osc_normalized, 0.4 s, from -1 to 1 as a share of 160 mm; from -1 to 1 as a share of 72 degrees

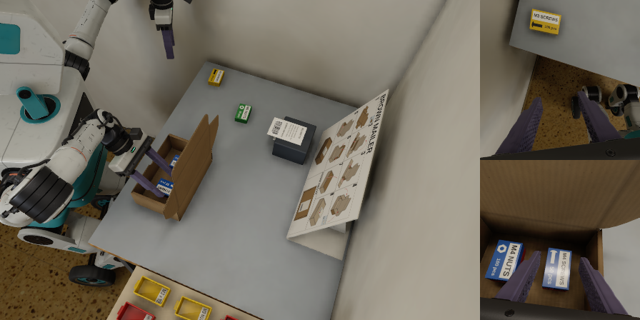R 385 -104 73, 58 -22 -79, -35 -94 0, 63. L 348 372 162, 0 -5 -100, 11 -99 5, 58. Base. Camera 598 -591 1010, 0 52 -85, 100 3 3

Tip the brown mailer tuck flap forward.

[-0.179, -0.295, 0.381, 0.015, 0.030, 0.001, 0.01, 0.000, 0.000, 0.000, 0.000, 0.000, 0.000, 0.09, 0.000, 0.000, 0.000]
